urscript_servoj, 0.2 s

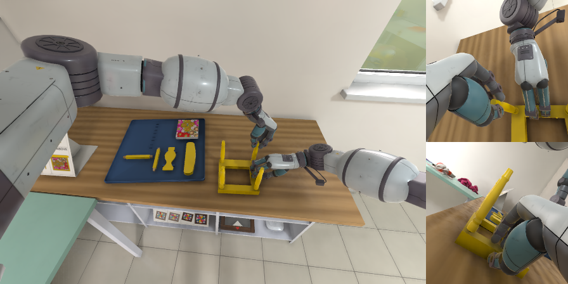R joints 80 52 -91 84 -20 52 69, 631 -141 35, -2 57 -82, -4 82 57, 18, tips 21 39 153, 30 77 154, 6 77 155. L joints 111 21 -107 93 82 -48 16, 699 -116 158, -7 17 -98, -50 85 18, 0, tips 21 -50 152, 34 -75 154, 8 -65 152. Torso joints 497. Base. Head 6 46. Camera 182 9 686, 69 7 -72, 10 -99 0
servoj([1.3940, 0.9071, -1.5899, 1.4676, -0.3546, 0.9089, 1.2096]) # right
rq_move(216) # right
set_thumb([0.021, 0.039, 0.153]) # right
set_index([0.030, 0.077, 0.154]) # right
set_middle([0.006, 0.077, 0.155]) # right
servoj([1.9456, 0.3589, -1.8608, 1.6164, 1.4232, -0.8416, 0.2785]) # left
rq_move(255) # left
set_thumb([0.021, -0.050, 0.152]) # left
set_index([0.034, -0.075, 0.154]) # left
set_middle([0.008, -0.065, 0.152]) # left
set_torso([0.497])
set_base([0.000, 0.000, 0.0000])
set_head([0.1051, 0.8032])

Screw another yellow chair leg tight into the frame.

servoj([1.3962, 0.9012, -1.5987, 1.4604, -0.3626, 0.9063, 1.2187]) # right
rq_move(220) # right
set_middle([0.006, 0.072, 0.154]) # right
servoj([1.8959, 0.3534, -1.7963, 1.5339, 1.6456, -0.8822, -0.2279]) # left
set_thumb([0.023, -0.064, 0.148]) # left
set_index([0.032, -0.067, 0.152]) # left
set_middle([0.008, -0.063, 0.151]) # left
